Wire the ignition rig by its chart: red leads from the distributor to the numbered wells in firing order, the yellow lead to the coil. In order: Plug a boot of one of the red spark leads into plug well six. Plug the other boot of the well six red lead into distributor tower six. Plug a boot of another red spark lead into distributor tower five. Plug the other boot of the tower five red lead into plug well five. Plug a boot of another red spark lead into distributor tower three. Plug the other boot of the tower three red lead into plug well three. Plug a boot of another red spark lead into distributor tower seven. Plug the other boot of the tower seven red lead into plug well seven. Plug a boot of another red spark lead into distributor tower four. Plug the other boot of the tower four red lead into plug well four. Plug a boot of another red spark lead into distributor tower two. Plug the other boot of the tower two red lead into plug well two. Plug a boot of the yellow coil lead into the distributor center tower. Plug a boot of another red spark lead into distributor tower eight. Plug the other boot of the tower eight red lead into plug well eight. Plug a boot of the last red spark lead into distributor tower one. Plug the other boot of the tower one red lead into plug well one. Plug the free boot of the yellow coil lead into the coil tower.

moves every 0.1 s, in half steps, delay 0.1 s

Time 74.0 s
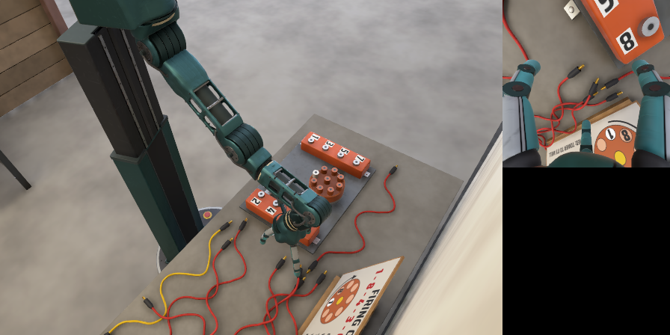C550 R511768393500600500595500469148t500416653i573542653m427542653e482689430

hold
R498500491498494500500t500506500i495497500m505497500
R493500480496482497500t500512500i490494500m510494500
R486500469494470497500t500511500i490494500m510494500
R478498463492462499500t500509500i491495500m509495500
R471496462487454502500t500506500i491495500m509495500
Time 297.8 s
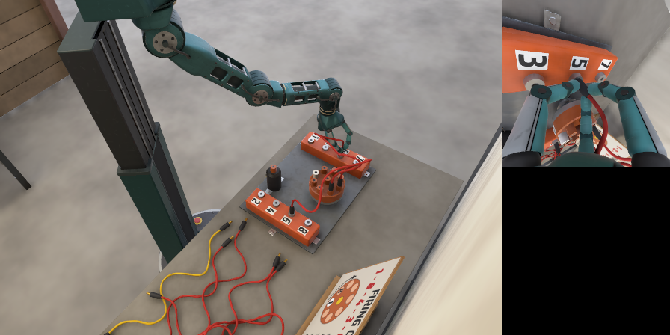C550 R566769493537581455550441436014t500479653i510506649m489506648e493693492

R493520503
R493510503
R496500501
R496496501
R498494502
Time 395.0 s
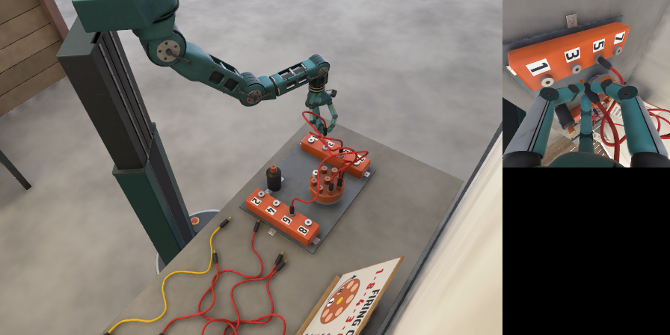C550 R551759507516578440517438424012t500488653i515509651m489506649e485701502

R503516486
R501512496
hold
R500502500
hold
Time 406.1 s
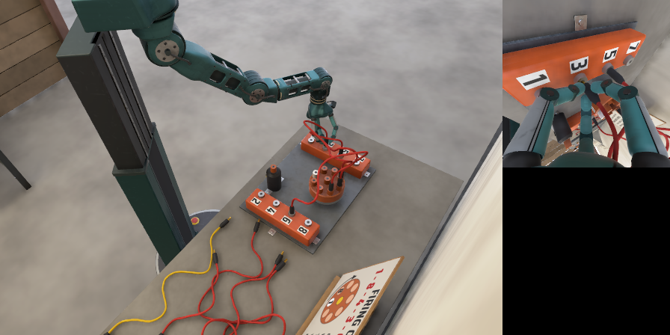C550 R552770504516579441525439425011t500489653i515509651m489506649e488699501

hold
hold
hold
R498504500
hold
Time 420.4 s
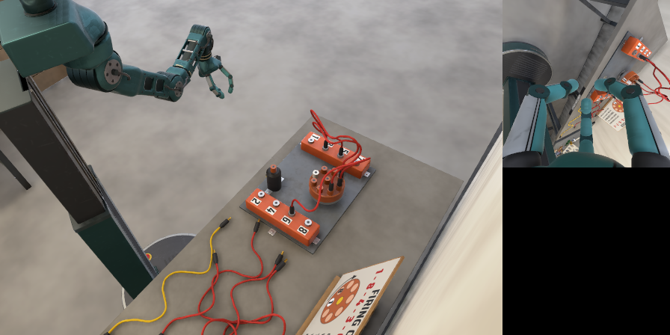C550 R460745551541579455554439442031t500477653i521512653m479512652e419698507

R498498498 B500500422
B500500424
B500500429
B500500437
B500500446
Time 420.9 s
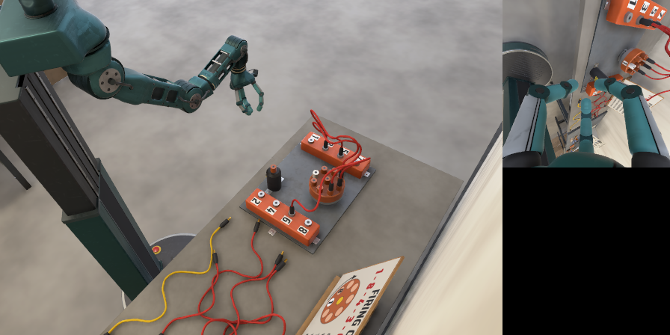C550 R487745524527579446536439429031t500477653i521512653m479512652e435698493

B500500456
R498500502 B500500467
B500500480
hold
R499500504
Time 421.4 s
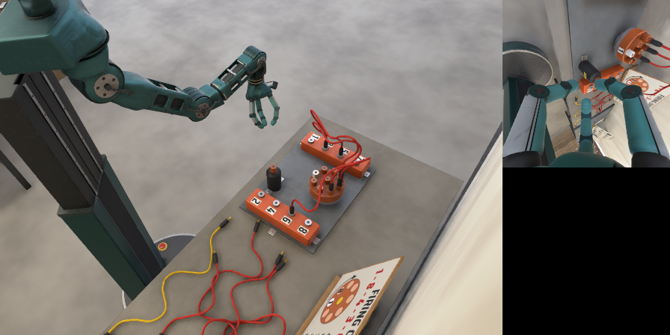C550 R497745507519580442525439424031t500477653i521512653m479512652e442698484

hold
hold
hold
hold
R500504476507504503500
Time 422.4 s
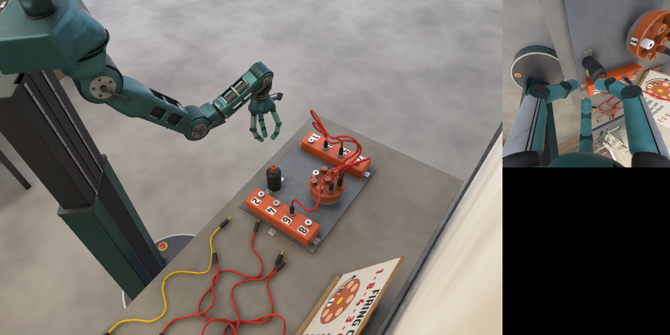C550 R497749491507591460521459411031t500477653i521512653m479512652e441705470

R481518385544518506500
R479520386544520504500
R476522388542522502500
R474526389543524500500
R473526393543526498500
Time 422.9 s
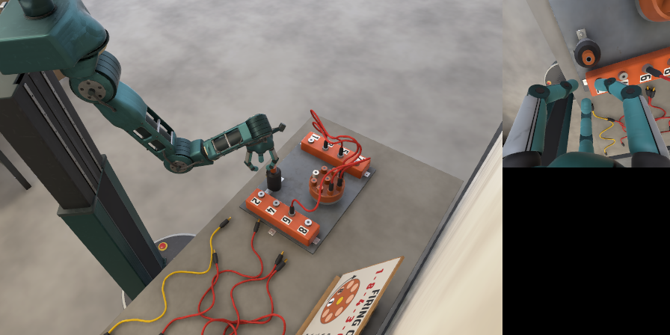C550 R491754462500600498504498400031t500477653i521512653m479512652e430716446

R471528395542528496500
R468530400540532491500
R465530404541536489500
R464530410539538489500
R463532414537540489500
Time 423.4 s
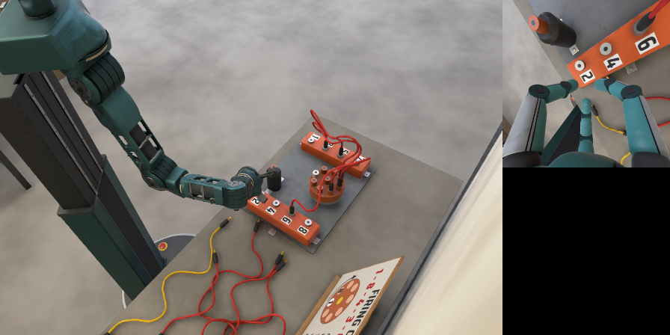C550 R483761437513593536478538410031t500477653i521512653m479512652e416720434

R464532420535544486500
R465532426533546486500
R471532440529544487500
R476532455522540490500
R488538475513526494500
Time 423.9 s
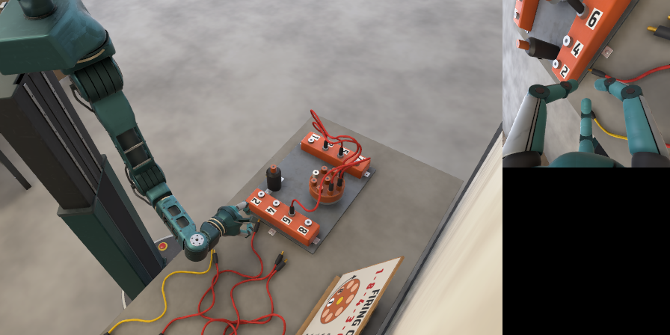C550 R475769418541575552455566440031t500477653i521512653m479512652e407721430

R499544494505510497500
R506534501500502500500
R506520503
hold
hold
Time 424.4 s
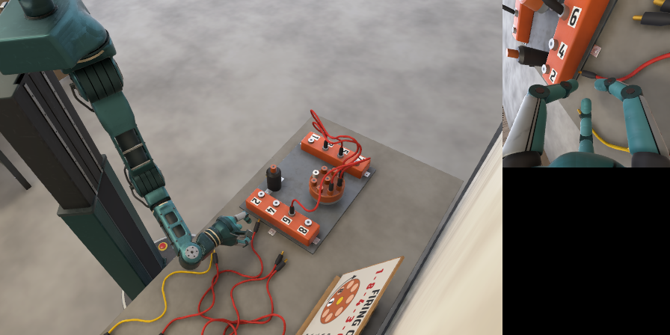C550 R475776417547572551451570447031t500477653i521512653m479512652e407721428

hold
hold
hold
R514514511t500503500i497498499m502499500
R529530522t500505498i493496497m505497498
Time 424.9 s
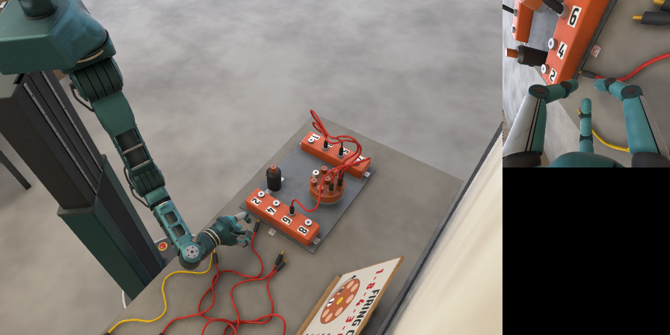C550 R476777417547572551451569447031t500477653i521512653m479512652e407721428

R537538529t500502500i498499500m502499500
R537540529t500504499i494497498m506497498
R528538526t500499501i502501501m499500501
R516534521
R508526514
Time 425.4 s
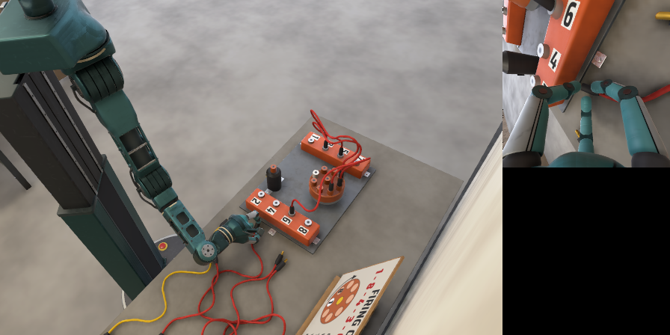C550 R484787424547572551451569447021t500481652i516509652m484509652e412719426

R502518509
R501510504
hold
hold
Rt500508500i491495501m509495501
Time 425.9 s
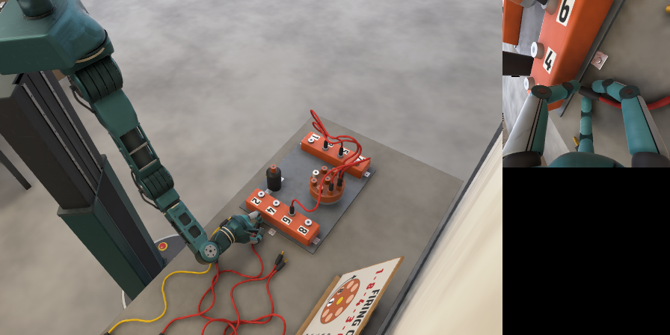C550 R484789425547572551452570447024t500479653i517510652m483510652e415718424

Ri484491493m516491493
Rt500507500i486492494
Ri488494493m512494493
Rt500503500i488495494m511494494
Rt500504499i488495494
Rt500505498i488495494
Ri489495494
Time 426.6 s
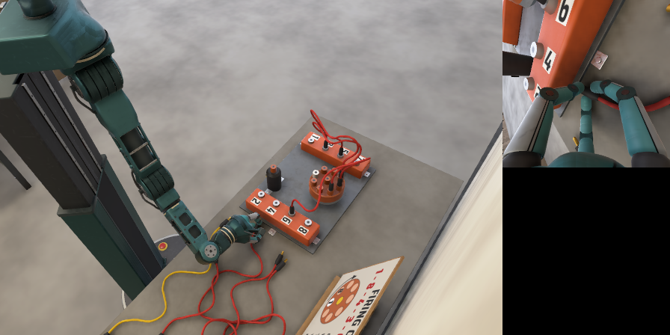C550 R485789425547572551452570447014t500488653i514508652m486508652e415718424

Rt500505497i489495494
Rt500505496i489495494
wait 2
Rt500500501
Rt500500502
R500504502t500501502
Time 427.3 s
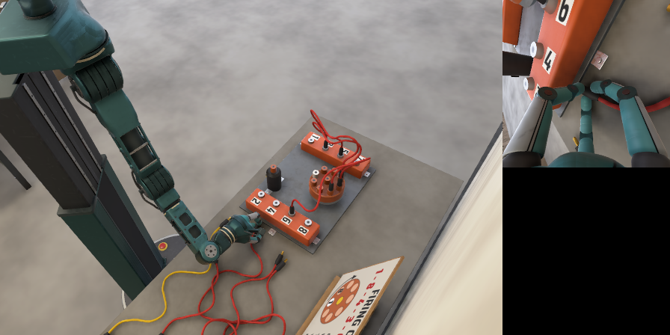C550 R485789425547572551452570447014t500487652i515508652m486508652e415718424

R500502502t500502502
R500498502t500503500
R500492502t500504499
R500488502
R500484502t500500497
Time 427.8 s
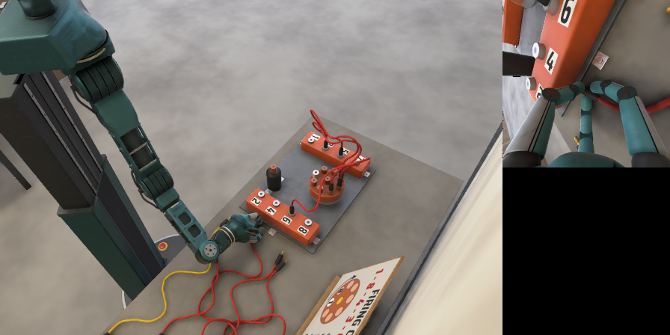C550 R485788425547572551451569447014t500488654i514508652m485508652e414719425

R500480500t500500496
R500478500t500500494
R500482500
R498490502t500502498
R500496500t500501503
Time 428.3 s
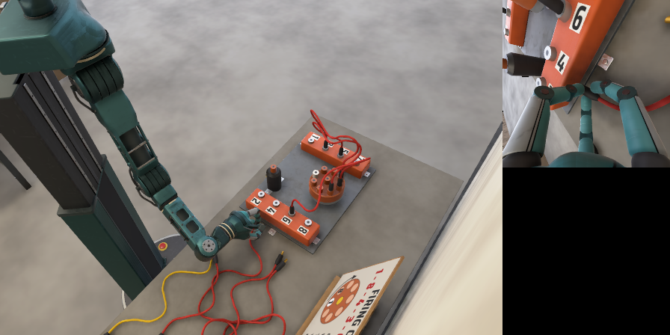C550 R485783426547572551451569447014t500488648i514508651m486508652e411720428

hold
hold
Rt500499502
Rt500498503
Rt500497504
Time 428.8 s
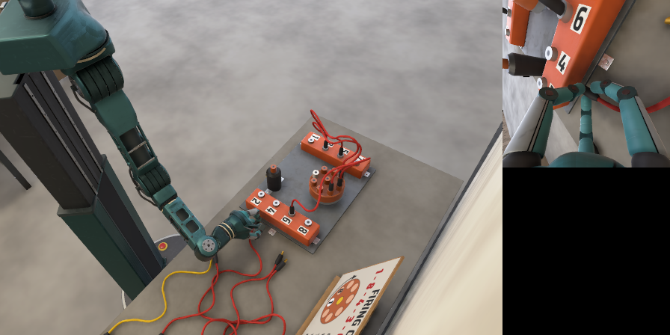C550 R485783426547572551451569447013t500489652i514508651m485508652e411720429

hold
hold
Rt500500499
hold
hold
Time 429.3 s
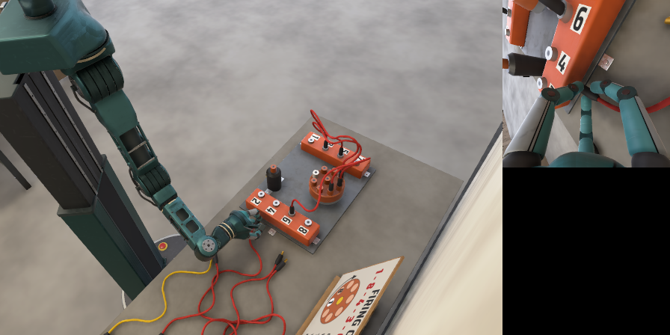C550 R485783426547572551451569447015t500486655i514508651m485508652e411720429

hold
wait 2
R498496500
R496484497500502498500
R491468494502502498500
R488450490507500495500
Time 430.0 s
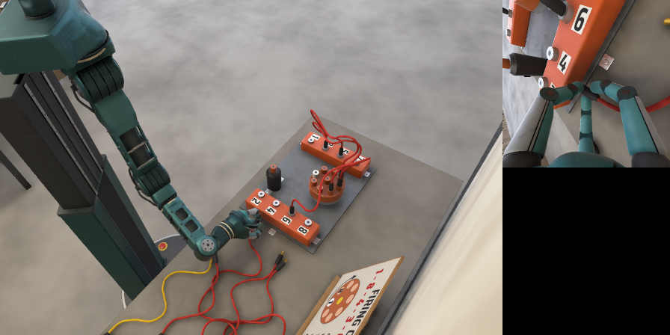C550 R484782425547572551451570447015t500486654i514508651m485508652e410720429

R484438487511500494500
R482432486518502491500
R480430486523504488500
R481430484527504485500
R483430485528502483500
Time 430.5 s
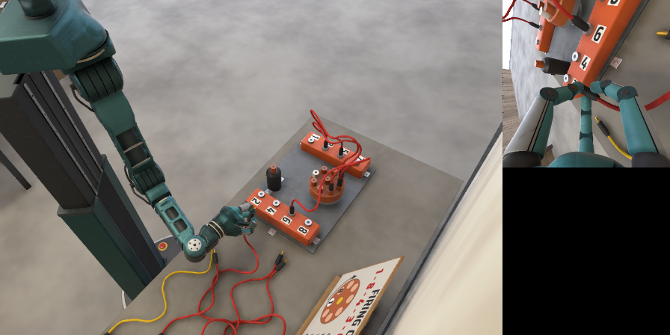C550 R480766422553562558455579457015t500486654i514508651m485508652e406721431

R482428486525504484500
R482426486523504486500
R482426488521504488500
R483426491521506488500
R485424493521506486500
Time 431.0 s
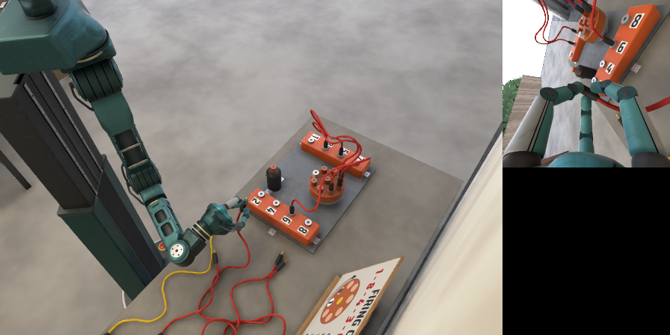C550 R476746419562540567466591477015t500486654i514508651m485508652e403721432

R489422494521506486500
R493422497521506486500
R496422501521504486500
R499422504521504486500
R501422506521504486500
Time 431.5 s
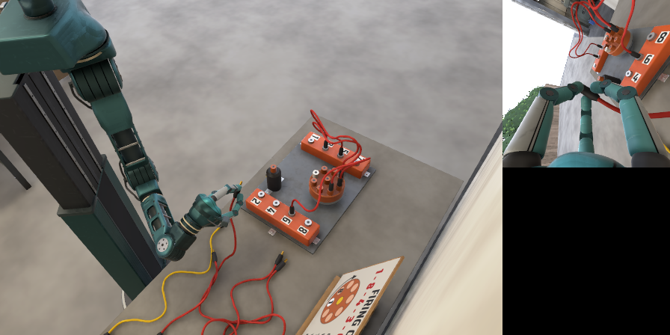C550 R473725418569520569476597496015t500486654i514508651m485508652e401722436

R504422511521504484500
R508424514519504483500
R508432512519502487500
R508444510514502488500
R507458507512502490500
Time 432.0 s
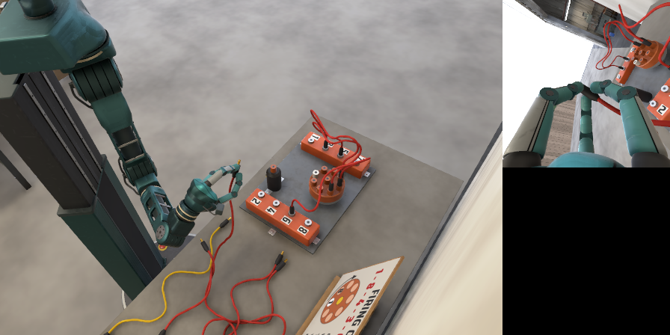C550 R474704420573498569489598514015t500486654i514508651m485508652e399722440

R505470507509500494500
R501482504505500497500
hold
R500500500
hold
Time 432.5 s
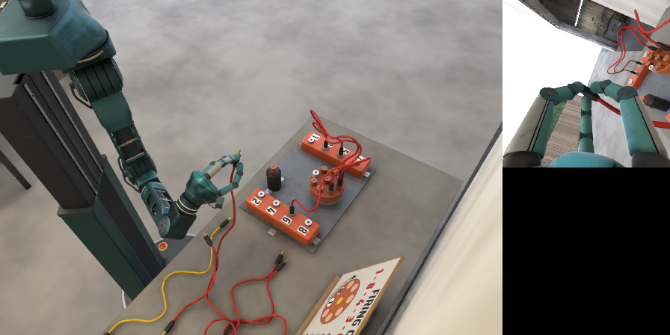C550 R475697421573490568494598521015t500486654i514508651m485508652e398722442

hold
hold
hold
hold
hold
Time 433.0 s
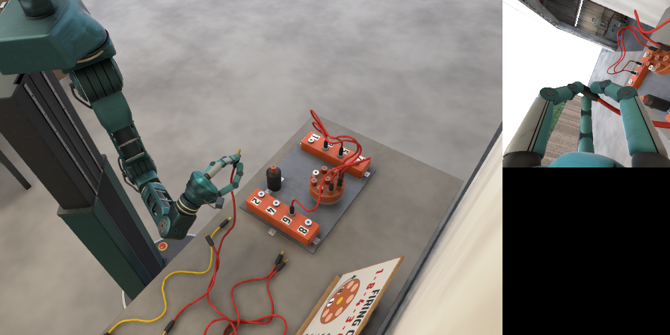C550 R475697421573490568494598521015t500486654i514508651m485508652e398722442

hold
hold
hold
hold
hold
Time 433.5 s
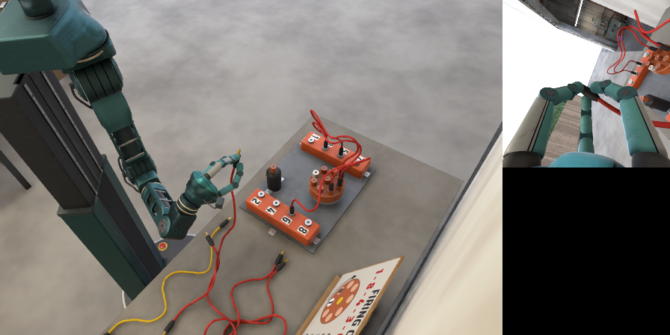C550 R475697421573490568494598521015t500486654i514508651m485508652e398722442

hold
hold
hold
hold
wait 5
R500484498502500498500
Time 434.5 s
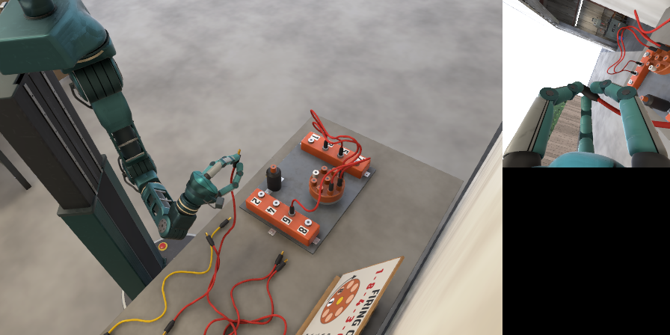C550 R475697421573490568494598521015t500486654i514508651m485508652e398722442

R498468498505500497500
R495452495507502495500
R493442495512504492500
R493436493516506489500
R494432491519506487500
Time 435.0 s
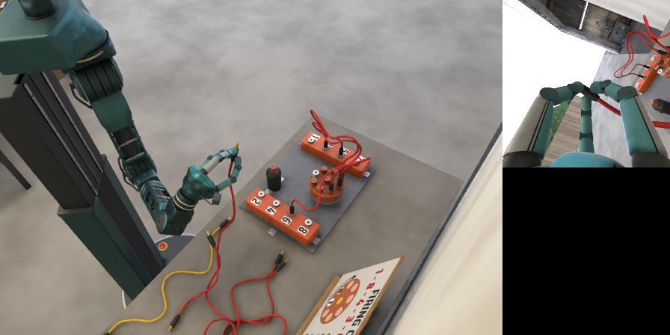C550 R475688420573484566497597526015t500486654i514508651m485508652e398722442

R494430489517506487500
R494428489514508490500
R494426487509508494500
R494428487505506497500
R494436487500506498500
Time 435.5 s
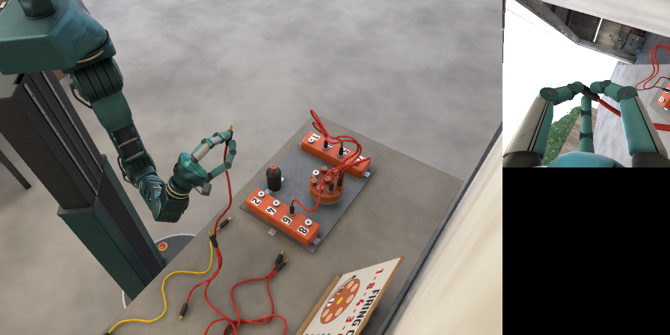C550 R473669417575470559508592538015t500486654i514508651m485508652e397722443

R496444487
R498458489
R499470494
R498484498
hold
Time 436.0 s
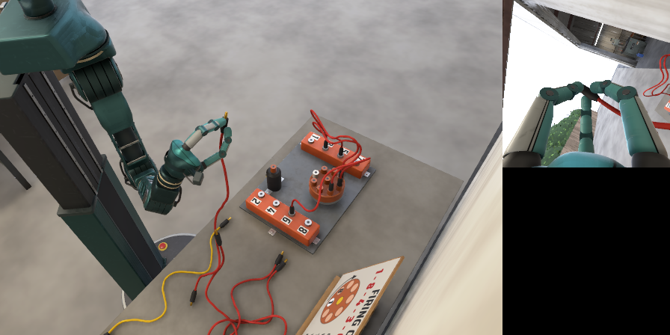C550 R472656414576469557509592538015t500486654i514508651m485508652e401722437

hold
R500500500
hold
hold
hold
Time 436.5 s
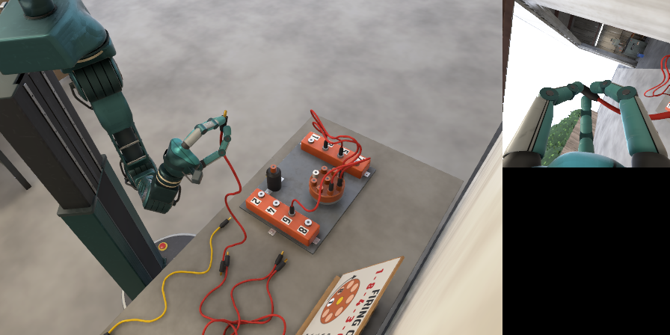C550 R472655414576469557509592538015t500486654i514508651m485508652e401722437

hold
hold
hold
hold
hold
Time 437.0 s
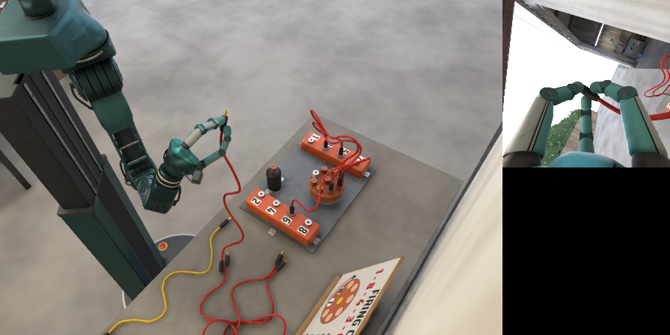C550 R472655414576469557509592538015t500486654i514508651m485508652e401722437

hold
hold
hold
hold
hold
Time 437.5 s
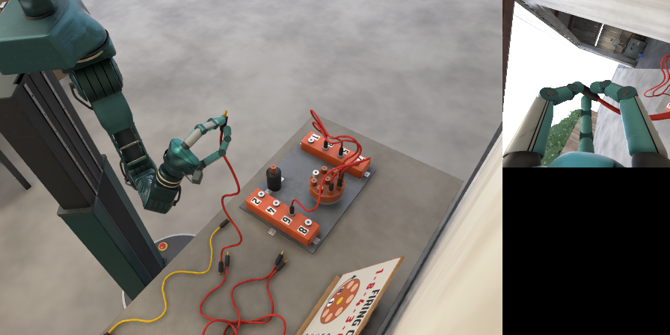C550 R472655414576469557509592538015t500486654i514508651m485508652e401722437

hold
hold
hold
hold
hold
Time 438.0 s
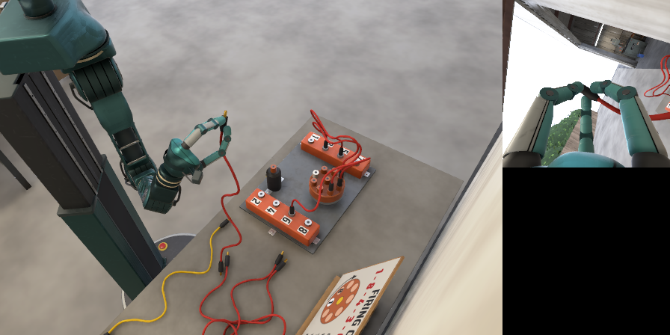C550 R472655414576469557509592538015t500486654i514508651m485508652e401722437

hold
hold
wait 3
R508500510495504505500
R517500519488506510500
R523500529481506513500
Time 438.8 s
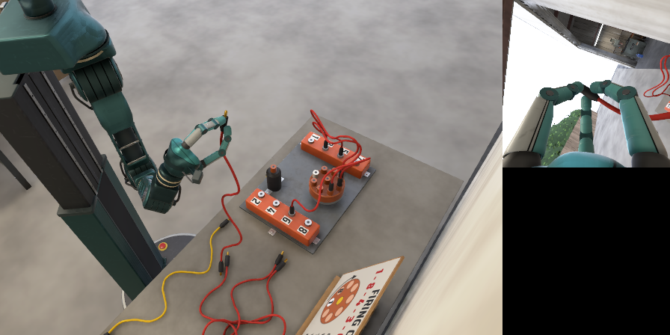C550 R473655414577471556509593536015t500486654i514508651m485508652e401722437

R528502534477506516500
R533504539470508521500
R537504543463508524500
R540504548457500521500
R541506550454490518500
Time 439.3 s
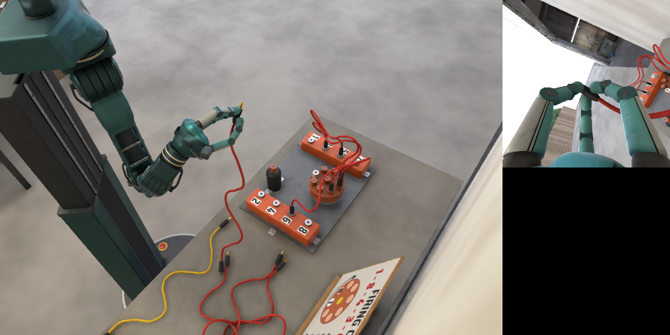C550 R481657424583497555495599513015t500486654i514508651m485508652e404721433

R543508551452484517500
R542510549450482519500
R538508548449482521500
R534508547449484521500
R534508549449486521500
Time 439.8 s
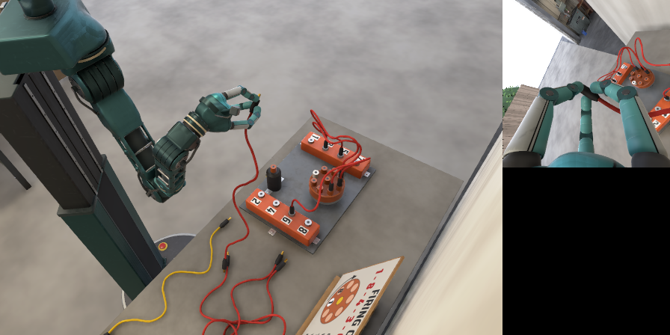C550 R492660437573536558480593469015t500486654i514508651m485508652e423714419

R534510549447490521500
R534512549446494518500
R531514551446498516500
R529518552446498508500
R525522551447494498500
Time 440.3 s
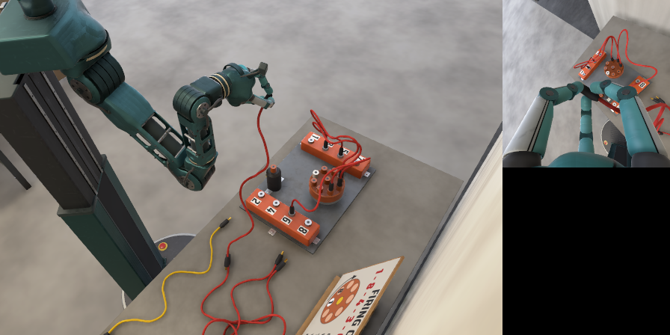C550 R500664449560571537469563428015t500486654i514508651m485508652e450699420

R521534551452484487500
R516546546459476480500
R509564540461472480500
R504576535461474480500
R502584533461478482500
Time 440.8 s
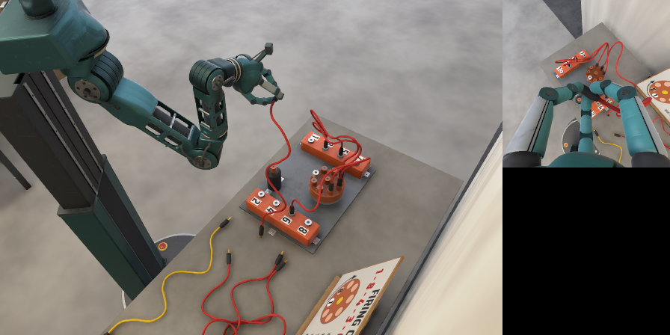C550 R506675461564575515487530405015t500486654i514508651m485508652e452702437

R501584529458486486500
R500572520451498489500
R500554512447506488500
R499536508445510488500
R499528506445508490500
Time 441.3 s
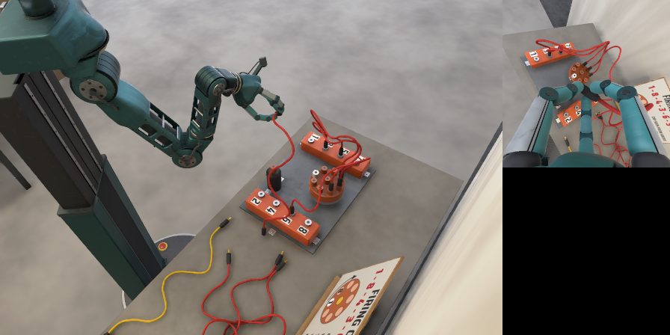C550 R506695467573568491497490401015t500486654i514508651m485508652e435713450

R499536504446504496500
R504550501447498502500
R509568498453492514500
R514580499459490523500
R519590495468490529500
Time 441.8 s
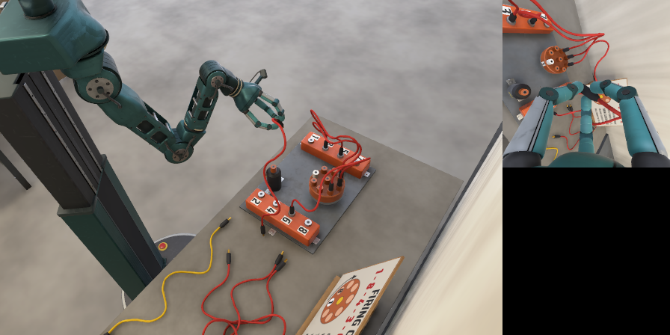C550 R507706467574555461497445417015t500485654i514508651m485508652e426716457

R526592493476490532500
R536590484485494536500
R547586478493496535500
R559580468500498524500
R567572460502498511500
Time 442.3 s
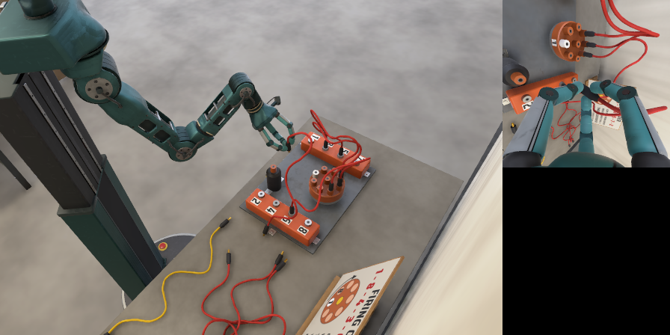C550 R515730463559566454521432430015t500485654i514508651m485508652e431714457

R567560456
R565546455
R560534460
R553526465
R542522473
